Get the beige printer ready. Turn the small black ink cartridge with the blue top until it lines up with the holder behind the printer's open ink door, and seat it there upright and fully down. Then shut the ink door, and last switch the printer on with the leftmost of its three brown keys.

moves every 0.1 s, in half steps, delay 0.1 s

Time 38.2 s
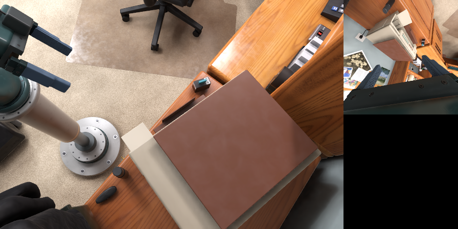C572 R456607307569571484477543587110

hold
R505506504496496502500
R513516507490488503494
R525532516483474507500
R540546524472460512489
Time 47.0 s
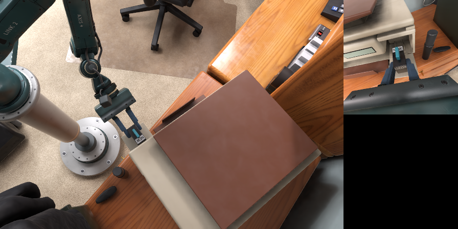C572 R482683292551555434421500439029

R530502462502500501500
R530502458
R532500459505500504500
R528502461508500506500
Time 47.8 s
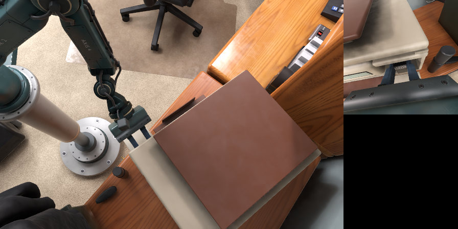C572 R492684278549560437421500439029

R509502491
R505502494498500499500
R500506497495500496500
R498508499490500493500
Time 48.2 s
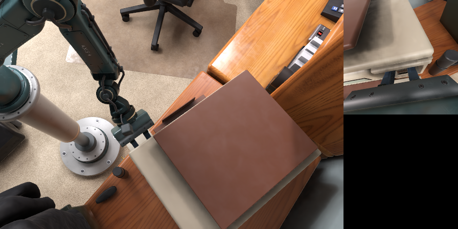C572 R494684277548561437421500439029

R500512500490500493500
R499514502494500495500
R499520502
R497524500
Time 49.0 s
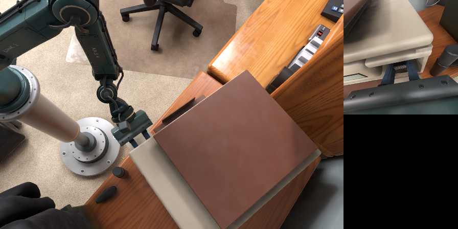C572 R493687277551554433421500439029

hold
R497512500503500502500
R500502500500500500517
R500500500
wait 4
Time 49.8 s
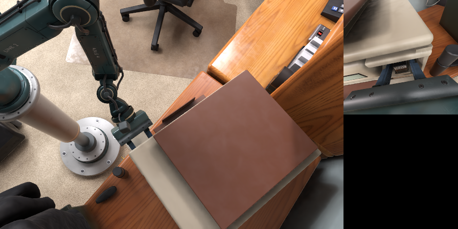C572 R493687277551555434421500439046

R499498502
R492496511
R481492526
R467488543502500501500
R455488559503502502505
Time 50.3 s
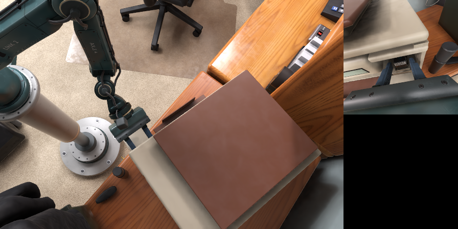C572 R490686282551555434421500439046

R444494571510502510500
R438504579517502515507
R445512569521500515500
R457520556519500514508
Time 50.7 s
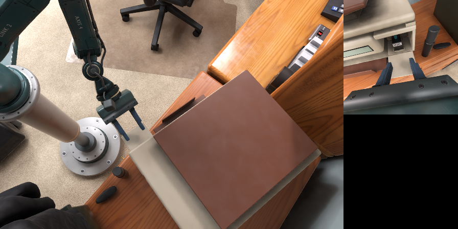C572 R478686296546565439420500440046

R471530536518500513500
R482542522516500512500
R494550508513500509500
R502552497510500507500
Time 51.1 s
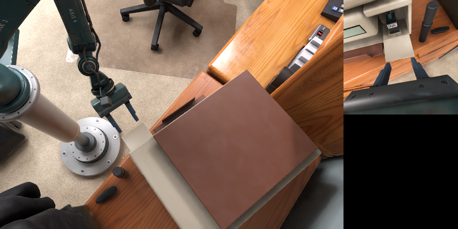C572 R474693301540574447420500440054

R509544487506500505500
R514528481
R516502482
R511480485
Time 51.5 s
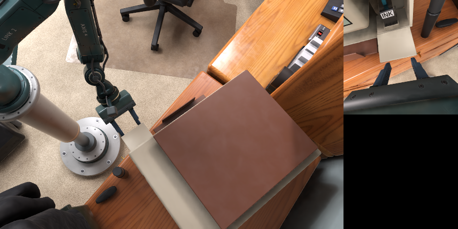C572 R477699298539577449420500440054

R507460490
R507452490
R511450485
R513452482
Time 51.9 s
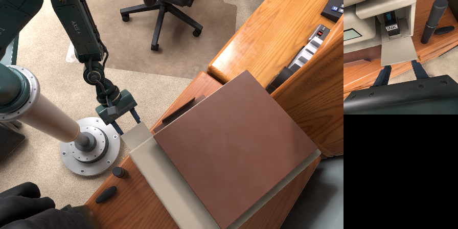C572 R478691296539577449420500440054

R515456479
R519458474
R521466471
R525472469
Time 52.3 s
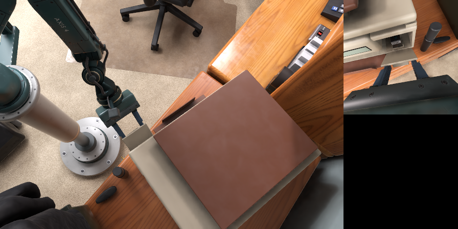C572 R482682291539577449420500440054

R521480471
R520486475500500500500
R515494479
R512498484
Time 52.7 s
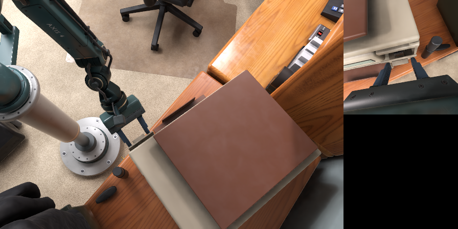C572 R486679286539577449420500440054

R509500487
R511498488
R513498485
R515496483
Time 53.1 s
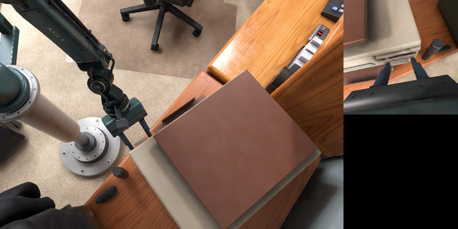C572 R486680285538578450420500440054

R513498485
hold
hold
R506496499495500496497
R497496515495500496494
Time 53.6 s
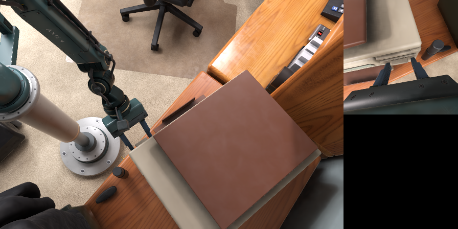C572 R486680285537578450420500440054

R490498535
R485500548
R501500550500500500493
R524500549500500500487
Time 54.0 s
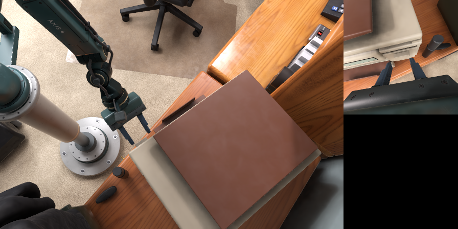C572 R485679291538577448420500440043

R553500553498500499500
R573502560498500499492
R586502565498500499500
R591500568497500498491
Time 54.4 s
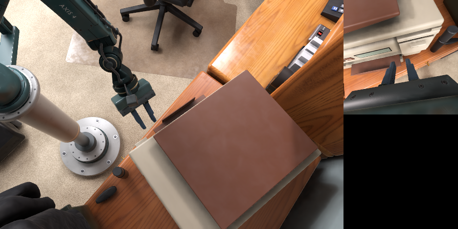C572 R496679303539576448420500440027

R593500572
R593500572498500496492
R593500570
R591500568497498498496
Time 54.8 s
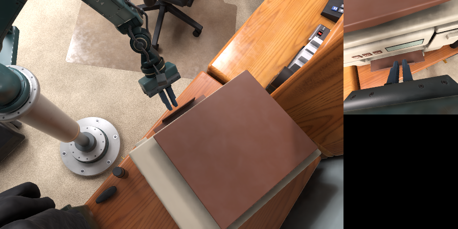C572 R515679317540574446420500440010

R585500564
R577502553498500499495
R564500531500500497500
R550500509
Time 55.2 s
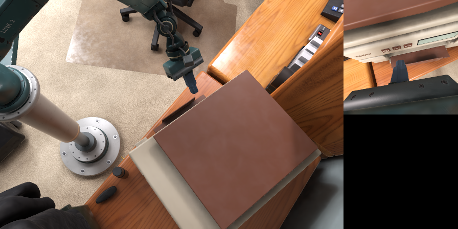C572 R531680329540573445420499440000

R538500488
R532500476
R523500475
R516500482
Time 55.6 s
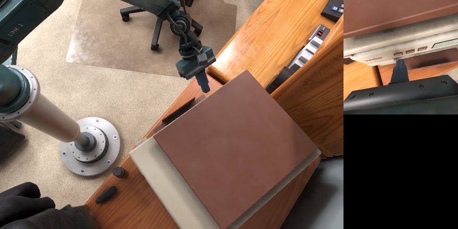C572 R539679326541573445420500440000

R511500485
R508500489
R506500492
hold
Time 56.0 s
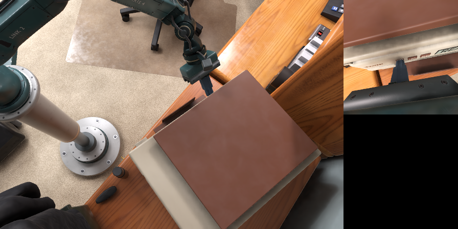C572 R541680324541573446420500440000

hold
R495496504498500499510
R484492518498500499524
R472484539500500500500
R462472552502502501540
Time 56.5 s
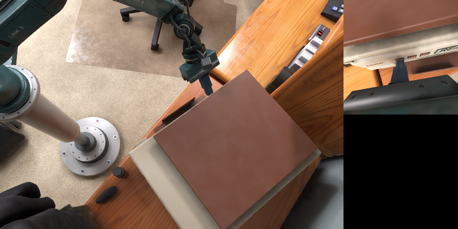C572 R539679327541573445420500440014

R456458557503500502539
R457450556503500502536
R466456544
R477468532502500501500
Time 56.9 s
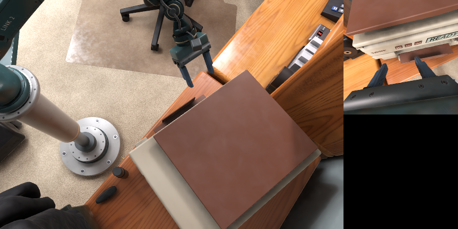C572 R531670338540574447420500440080

R487484515
R496494505
hold
hold
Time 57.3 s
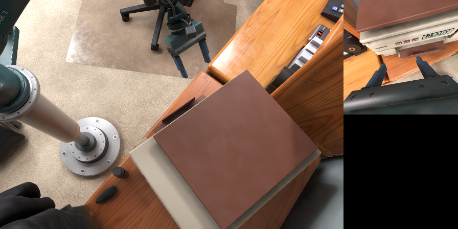C572 R528667341540575447420500440080

hold
hold
hold
hold
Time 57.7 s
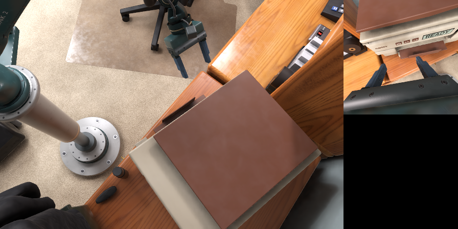C572 R528667341540575447420500440080

hold
hold
hold
hold
